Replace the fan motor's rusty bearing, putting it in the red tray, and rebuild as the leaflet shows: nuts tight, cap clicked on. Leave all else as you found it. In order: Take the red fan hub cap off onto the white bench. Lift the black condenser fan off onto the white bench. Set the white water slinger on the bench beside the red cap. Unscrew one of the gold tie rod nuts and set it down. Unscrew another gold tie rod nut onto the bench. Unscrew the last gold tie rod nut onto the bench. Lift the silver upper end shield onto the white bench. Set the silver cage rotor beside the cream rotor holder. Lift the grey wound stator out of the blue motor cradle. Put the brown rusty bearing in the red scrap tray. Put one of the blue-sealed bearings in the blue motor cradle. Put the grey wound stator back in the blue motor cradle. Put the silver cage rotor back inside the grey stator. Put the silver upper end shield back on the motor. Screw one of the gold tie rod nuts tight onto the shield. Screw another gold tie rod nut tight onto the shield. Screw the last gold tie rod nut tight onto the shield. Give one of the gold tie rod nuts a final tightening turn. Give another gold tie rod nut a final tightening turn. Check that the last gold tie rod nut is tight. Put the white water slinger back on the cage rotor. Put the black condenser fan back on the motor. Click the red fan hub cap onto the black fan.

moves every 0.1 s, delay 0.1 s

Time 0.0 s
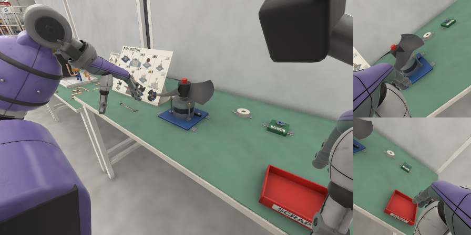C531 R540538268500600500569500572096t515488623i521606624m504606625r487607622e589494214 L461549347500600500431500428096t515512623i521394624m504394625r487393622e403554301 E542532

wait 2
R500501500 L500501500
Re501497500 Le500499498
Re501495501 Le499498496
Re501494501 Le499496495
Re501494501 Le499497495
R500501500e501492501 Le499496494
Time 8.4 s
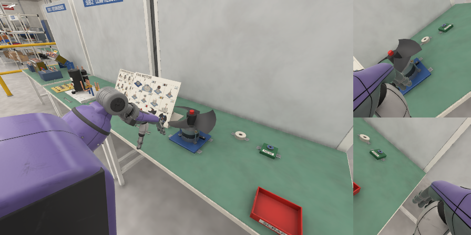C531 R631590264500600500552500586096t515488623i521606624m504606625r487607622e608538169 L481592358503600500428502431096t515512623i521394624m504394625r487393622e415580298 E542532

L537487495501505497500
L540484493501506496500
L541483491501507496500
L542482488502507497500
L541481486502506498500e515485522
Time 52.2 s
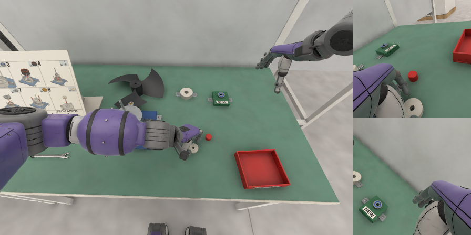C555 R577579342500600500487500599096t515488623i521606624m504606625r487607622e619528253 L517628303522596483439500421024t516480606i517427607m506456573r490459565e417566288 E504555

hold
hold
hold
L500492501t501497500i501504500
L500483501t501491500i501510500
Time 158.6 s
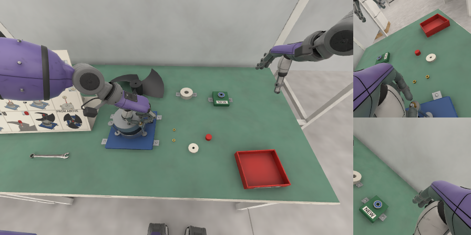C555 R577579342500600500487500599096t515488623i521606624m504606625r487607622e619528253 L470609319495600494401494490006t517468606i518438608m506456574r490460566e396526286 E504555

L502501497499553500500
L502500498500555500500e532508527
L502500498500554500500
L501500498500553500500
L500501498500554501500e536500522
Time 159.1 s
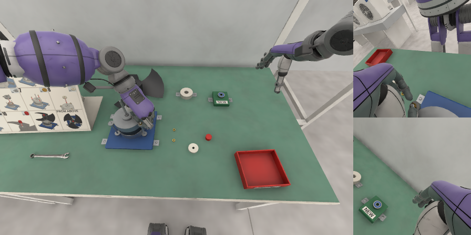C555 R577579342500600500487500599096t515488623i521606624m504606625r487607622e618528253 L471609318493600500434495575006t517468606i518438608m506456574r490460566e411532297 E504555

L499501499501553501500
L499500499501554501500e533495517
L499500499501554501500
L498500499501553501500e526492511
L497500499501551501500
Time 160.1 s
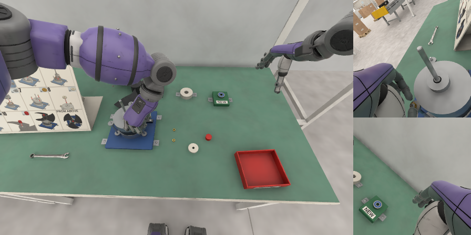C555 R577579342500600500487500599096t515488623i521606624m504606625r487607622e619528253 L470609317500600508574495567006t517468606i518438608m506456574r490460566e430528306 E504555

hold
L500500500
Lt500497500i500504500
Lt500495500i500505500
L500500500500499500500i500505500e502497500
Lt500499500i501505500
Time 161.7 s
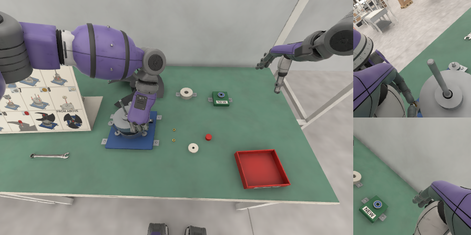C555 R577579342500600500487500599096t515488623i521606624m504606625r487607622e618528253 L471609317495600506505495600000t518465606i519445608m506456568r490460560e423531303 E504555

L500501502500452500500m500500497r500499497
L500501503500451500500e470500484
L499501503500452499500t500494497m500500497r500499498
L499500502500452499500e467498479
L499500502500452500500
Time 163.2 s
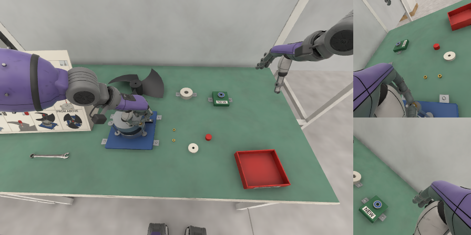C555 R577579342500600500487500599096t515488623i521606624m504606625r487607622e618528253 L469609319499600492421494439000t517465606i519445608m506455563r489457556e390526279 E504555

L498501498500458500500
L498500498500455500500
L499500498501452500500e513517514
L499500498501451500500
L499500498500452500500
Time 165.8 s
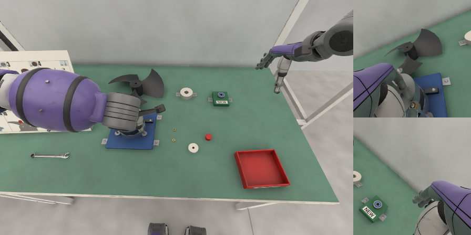C555 R577579342500600500487500599096t515488623i521606624m504606625r487607622e618528253 L469609318505600495510495401006t517468606i518438608m506456569r490459561e399536288 E504555

L501500501500554499500m500500502r500500502
L501500501500553499500m500500502r500501504
L501500501499552499500m500500502e488478488
L501499502500545499500
L502499502500538499500m500500502
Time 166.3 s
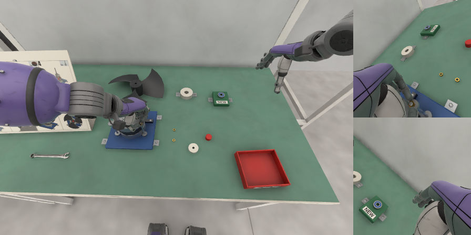C555 R577579342500600500487500599096t515488623i521606624m504606625r487607622e619528253 L469609318499600493430494429006t518468606i518438608m506456573r490460566e390525280 E504555

L502499501499533499500
L501499502500530500500
L500499503501526500500e511488510
L501500501500525500500e501511502
L501501499499525500500e496524498
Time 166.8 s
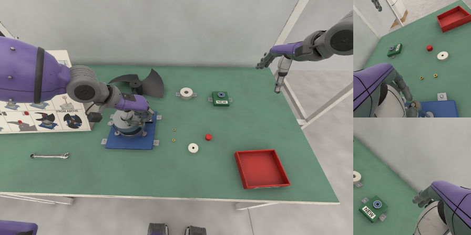C555 R577579342500600500487500599096t515488623i521606624m504606625r487607622e618528253 L470609319496600494406494468006t518468606i518438608m506456574r490460566e395518285 E504555

L501501498499529500500e498529500
L501500499500540500500
L502500498500549500500
L503499499500554499500
L502500498500555500500
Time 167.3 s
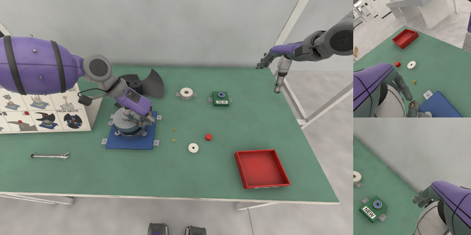C555 R577579342500600500487500599096t515488623i521606624m504606625r487607622e619528253 L470609318493600497408495540006t518468606i518438608m506456574r490460566e401530290 E504555

L501500498500553500500e534505526
L501500498500554500500
L500500498500554501500e537499522
L499501498501553501500
L498500499501554501500e532495516
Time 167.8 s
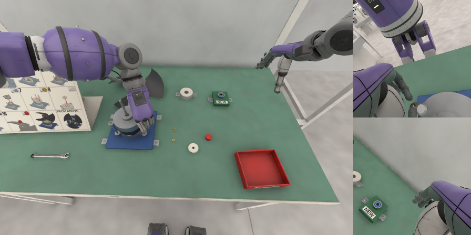C555 R577579342500600500487500599096t515488623i521606624m504606625r487607622e618528253 L471609317496600504488495599006t518468606i518438608m506456574r490460566e418532301 E504555

L498501499501554502500
L498500500501554502500e526492511
L497500499501551501500
L498500500501543501500
L498501500501531501500e509493503
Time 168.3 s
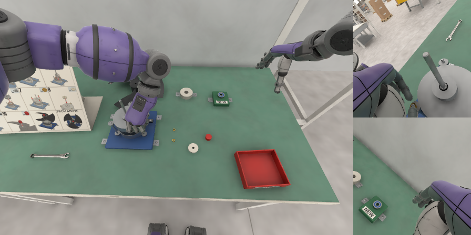C555 R577579342500600500487500599096t515488623i521606624m504606625r487607622e618528253 L470609316500600507564495577006t518468606i518438608m506456574r490460566e429529306 E504555

L499500501501516500500
hold
L500500500500500500500
hold
Lt500496500i501505500
Lt500495500
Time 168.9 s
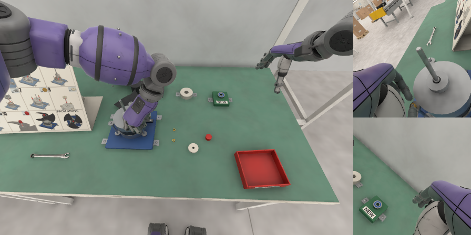C555 R577579342500600500487500599096t515488623i521606624m504606625r487607622e618528253 L470609317501600508574494567004t518467606i518439608m506456574r490460566e430527306 E504555

Li501505500
L500500500500499500500t500502500i501505500
Li500505500
Lt500502499
L501500500500497500500t500498499i500502498m500500499
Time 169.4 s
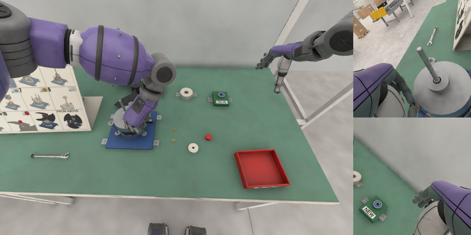C555 R577579342500600500487500599096t515488623i521606624m504606625r487607622e619528253 L470609317501600508573494568001t518468606i519446609m506456574r490460566e430528306 E504555

L502500501500490500500t500495498i501503497m500500497r500500497
L502500501500479500500t500494498i501504497m500500497
L502500501500466500500t500494497i501507496m500500497r500500497
L501500502500456500500m500500497r500500497e487506496
L501500502500452500500m500500497
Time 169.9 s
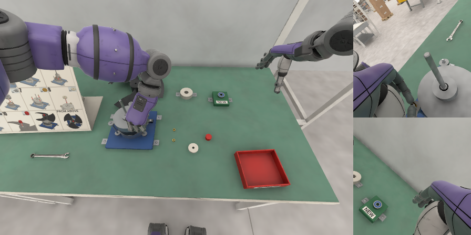C555 R577579342500600500487500599096t515488623i521606624m504606625r487607622e618528253 L470609317496600507527495596000t517465606i519445608m507456569r490460561e427530305 E504555

L501500502500452500500m500500497r500500497
L501500502500453500500m500500497r500499497e476503489
L500500502500452500500
L500500502500451500500m500500497r500499498e470499483
L500500502500451499500
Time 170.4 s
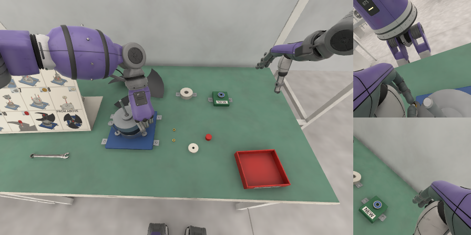C555 R577579342500600500487500599096t515488623i521606624m504606625r487607622e618528253 L471609318492600502451494587000t518465606i519445608m507456565r490459558e413532299 E504555

L499500502500452499500e468497479
L499500502500452499500m500499498r500499499
L498500502500453500500
L498500501501453500500e474491477
L498501501501453500500
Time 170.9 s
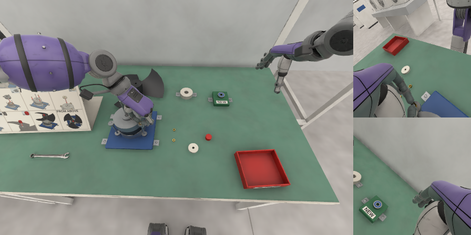C555 R577579342500600500487500599096t515488623i521606624m504606625r487607622e618528253 L470609319494600495401494510000t518465606i519445608m507455563r490458556e398529288 E504555

L497501501500456500500
L497501500500461500500
L498501499500465500500e488495487
L499501498500466500500e488511485
L499501498500464500500e487525482
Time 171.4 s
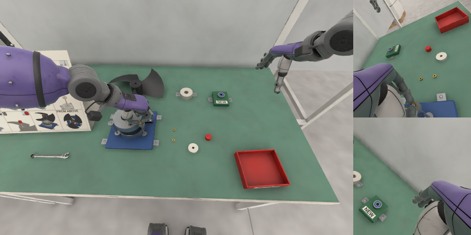C555 R577579342500600500487500599096t515488623i521606624m504606625r487607622e618528253 L470609319498600492414494450000t517465606i519445608m507455563r490458556e390527280 E504555

L498501498500462500500e491530484
L498501498500457500500
L498501498501453500500
L498500498501451501500
L499500498501452501500
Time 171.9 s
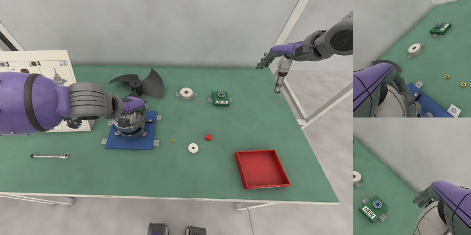C555 R577579342500600500487500599096t515488623i521606624m504606625r487607622e619528253 L469609318504600493474494404000t517465606i519445608m507455562r490458556e390539277 E504555

L499500498500452501500e525520523
L500500498500451500500e530518527
L500500497500452501500e534516528
L500500498500452501500
L501500498500452501500e537517523
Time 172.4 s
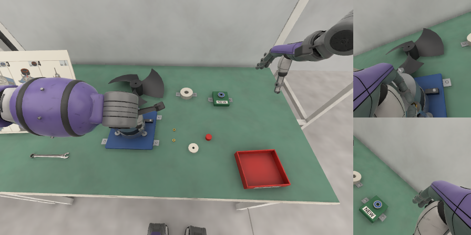C555 R577579342500600500487500599096t515488623i521606624m504606625r487607622e618528253 L469609318509600499563494423000t517465606i519445608m507455562r490458556e405549289 E504555

L501500498500453501500e536507523
L502500498500458502500e531498521
L501500499499466502500e524491517
L501500499499480501500
hold
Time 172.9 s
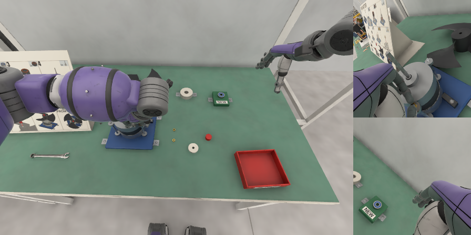C555 R577579342500600500487500599096t515488623i521606624m504606625r487607622e618528253 L469609317507600504595495470000t517465606i519445608m507455562r490458556e418549297 E504555

hold
hold
Lt501495498i501506497r500499499e501494503
Lt500498499i500502499r500499500
Lt500501500i500499500r500501500e501492504
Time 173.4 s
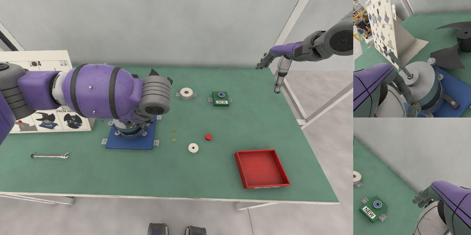C555 R577579342500600500487500599096t515488623i521606624m504606625r487607622e618528253 L469609317507600503595495470000t517465606i519445608m507455562r490457556e418547298 E504555

L501500500500504500500t500502500r500501501
L500500501500522500500t500503500i500498500e490486499
L499500502500541500500t500503500i500497500
L499500502500552500500t500503500i499496500
L499500502500553500500t500501500i499495500m500501504r500501503
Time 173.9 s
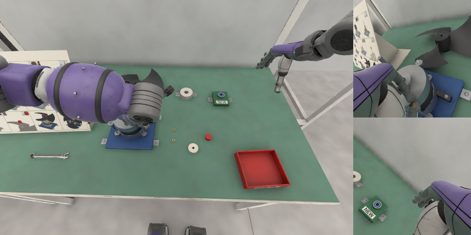C555 R577579342500600500487500599096t515488623i521606624m504606625r487607622e618528253 L469609317507600500570495428006t517469606i518441608m507455562r490458557e411540296 E504555

L499500502500553500500t500499501m500501506r500501505
L500500502500554500500t500498500m500500506r500502506
L501500502500553499500t500499500m499500506r500501505e466481470
L501499502500554499500m499500505r500501503
L501499502500554499500m500501504r500500502
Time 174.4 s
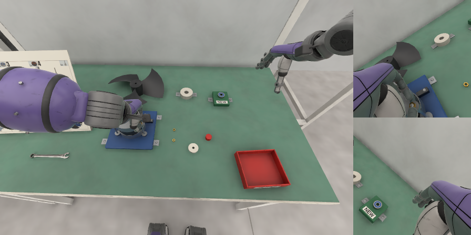C555 R577579342500600500487500599096t515488623i521606624m504606625r487607622e619528253 L469609318502600493472494404006t517468606i518437608m506456572r490460564e394532283 E504555

L501500501500553499500m500500502r500500502e488479487
L501499502500545499500
L501499502500537499500m500500501
L502499501499532499500m500500501
L501500501500529499500e514477514
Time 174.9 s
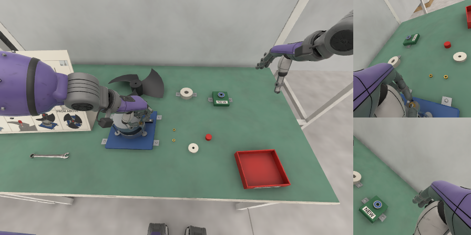C555 R577579342500600500487500599096t515488623i521606624m504606625r487607622e619528253 L470609318498600492418494443006t517468606i518437608m506457574r490460566e393520282 E504555

L500500503501527500500e509493509
L501500501500526500500e501512502
L502499499499525500500e497523499
L501501498499532500500
L501501499500543500500
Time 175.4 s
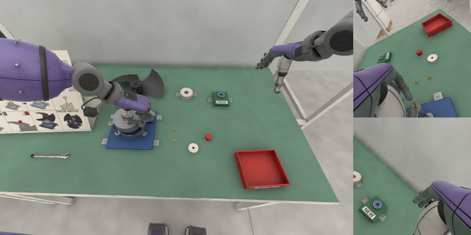C555 R577579342500600500487500599096t515488623i521606624m504606625r487607622e619528253 L470609318494600494400494497006t517468606i518437608m506457574r490460566e395524285 E504555

L502499499500551499500
L502500498500553500500
L502500498500554500500
L501500498500553500500e535504526
L500500498500553501500
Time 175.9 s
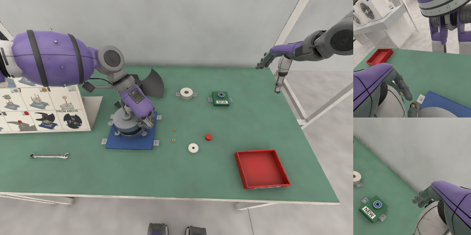C555 R577579342500600500487500599096t515488623i521606624m504606625r487607622e619528253 L471609317493600500433495574006t517468606i518437608m506457574r490460566e408531296 E504555

L500500499501553501500e536498521
L500501498501554501500
L499501498501554501500e532496515
L498501498500554501500
L497500499501554501500e524492510
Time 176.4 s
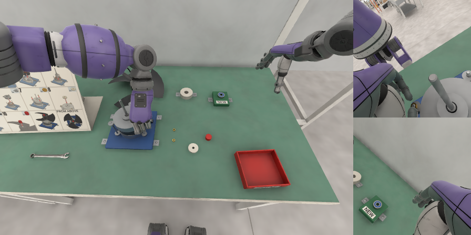C555 R577579342500600500487500599096t515488623i521606624m504606625r487607622e618528253 L471609317497600506521495598006t517468606i518437608m506457574r490460566e424530304 E504555

L498500500501550501500
L498500500501541501500
L499500500501527501500
hold
L499500501500503501500
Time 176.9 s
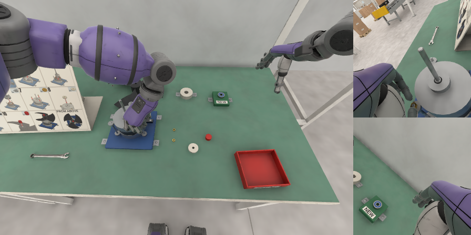C555 R577579342500600500487500599096t515488623i521606624m504606625r487607622e618528253 L470609317501600508574494567006t517468606i518437608m506457574r490460566e430528306 E504555

hold
L500500500
Lt500495500i501506499
hold
Li500505500
L500501500500499500500t500503500i500505500
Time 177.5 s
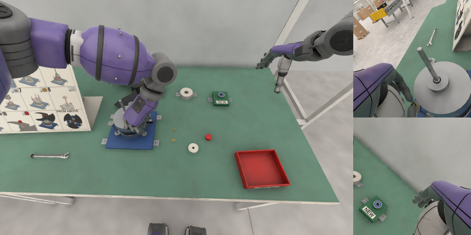C555 R577579342500600500487500599096t515488623i521606624m504606625r487607622e618528253 L470609317500600507574495567000t517465607i518443608m506457574r490460566e430528306 E504555

L499501500i500505500
Li500503500
L500500500500495500500t500498499i500501499r500500499
L501500501500488500500t501495498i501503497m500500497r500500497e498499499
L501500501500477500500t501494498i501504497
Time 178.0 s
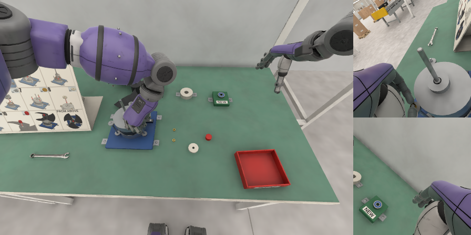C555 R577579342500600500487500599096t515488623i521606624m504606625r487607622e619528253 L470609317499600507568495573000t517466606i519445608m506457573r490460565e430528306 E504555

L501500501501464500500t501494498i501506497m500500497r500500497
L501500501500455500500i501507496m500500497r500500497e484506495
L501501502500452499500m500500497r500500497
L501501502500452500500m500500497r500500497e477504490
L500501502500451500500t500494497m500500497r500499497
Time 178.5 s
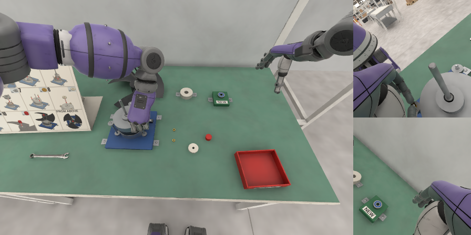C555 R577579342500600500487500599096t515488623i521606624m504606625r487607622e618528253 L471608317494600505499495600000t518466606i519445608m506457568r490460560e422530303 E504555

L500501502500451500500e471501485
L500501502500451499500m500500497r500499498
L499500503500451499500
L498501502500452500500e468497478
L498501502500451500500m500499498r500499499
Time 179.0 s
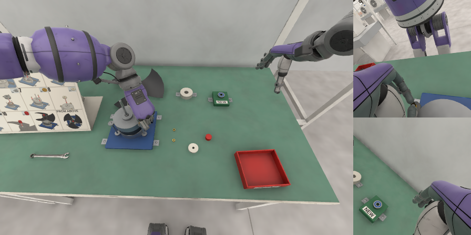C555 R577579342500600500487500599096t515488623i521606624m504606625r487607622e619528253 L471609318492600500429495570000t517465606i519445608m506456565r490459557e406531294 E504555

L498501502500451500500
L497501502500452499500e473491476
L497501501501453500500
L497501501501456500500
L497501500500462499500
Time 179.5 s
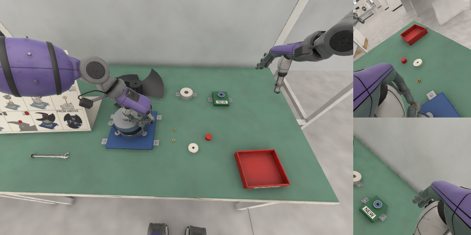C555 R577579342500600500487500599096t515488623i521606624m504606625r487607622e618528253 L470609319494600495401493492000t517465606i519445608m506455563r490458556e394526284 E504555

L497501500500466499500
L498501499500467500500
L498501499500467500500
L498501499500466499500
L498501498500462500500
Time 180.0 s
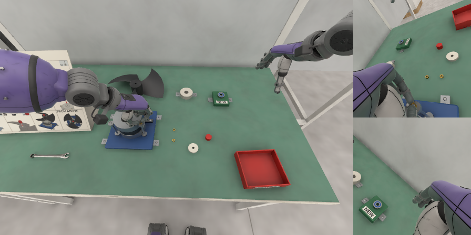C555 R577579342500600500487500599096t515488623i521606624m504606625r487607622e618528253 L469609319500600492428494431000t517465606i519445608m506455563r490458556e390527279 E504555

L498501498500456500500
L498500498501452500500
L498500498501452500500e515517516
L499500498501451500500
L499500498500452500500e528516526
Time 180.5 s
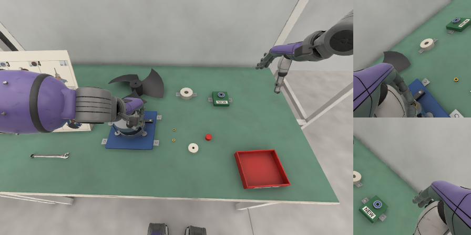C555 R577579342500600500487500599096t515488623i521606624m504606625r487607622e618528253 L469608318505600494494494400000t517465606i519445608m506455563r490458556e395537284 E504555

L499500498500451500500
L500500498500451501500e536518526
L501501498500452501500
L501501498500452501500e534519518
L501501498500456501500e530513515
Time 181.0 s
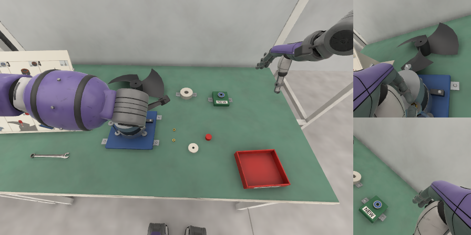C555 R577579342500600500487500599096t515488623i521606624m504606625r487607622e618528253 L469609318508600500573494432000t517466606i519445608m506456563r490458556e411546295 E504555

L501501498500465501500e523502514
L501500499500476501500e516496510
hold
hold
hold
